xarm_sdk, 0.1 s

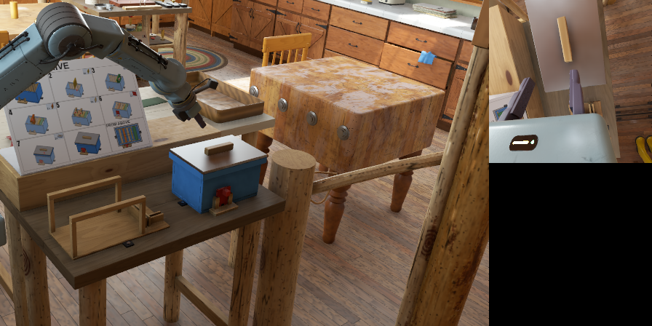R 740 -124 263, 62 -2 -78, -2 -100 1, 60. Base. Camera -177 -1275 852, 63 65 -43, 75 -65 10
arm.set_servo_cartesian([740.3, -123.8, 263.0, 179.0, -38.3, -0.4])
arm.set_gripper_position(705)
base.move(0.0, 0.0, 0.0)

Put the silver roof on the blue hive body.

finish()
